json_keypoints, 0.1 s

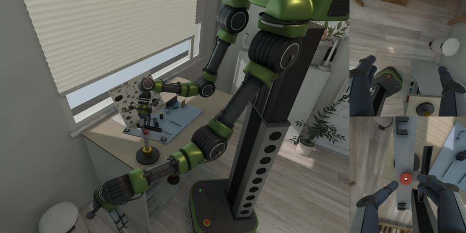R 546 -60 1041, 1 0 -100, -27 -96 0, 39, tips 0 -28 145, 12 27 146, -12 28 147. L 671 437 1019, 9 3 -100, 79 -61 6, 126, tips 0 75 145, 12 -74 147, -12 -74 147. Base. Camera 465 862 1803, -7 -79 -60, -100 9 1
{"right": {"points": [545.2, -59.1, 1161.0, 553.9, -31.2, 1041.0, 537.8, -88.0, 1041.1], "thumb": [0.0, -28.5, 145.4], "index": [11.5, 27.5, 146.3], "middle": [-11.5, 27.8, 146.9]}, "left": {"points": [659.9, 433.7, 1138.8, 729.1, 393.2, 1023.5, 613.3, 481.8, 1015.3], "thumb": [0.0, 75.2, 145.4], "index": [11.5, -74.1, 146.5], "middle": [-11.5, -74.1, 146.5]}, "base": [0.0, 0.0, 0.000]}

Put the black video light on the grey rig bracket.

{"right": {"points": [536.1, -89.0, 1170.3, 549.6, -69.9, 1049.6, 528.5, -118.7, 1051.2], "thumb": [0.0, -26.5, 145.4], "index": [11.5, 25.5, 146.3], "middle": [-11.5, 25.8, 146.9]}, "left": {"points": [659.7, 433.5, 1139.0, 729.1, 393.0, 1023.7, 613.2, 481.7, 1015.5]}}
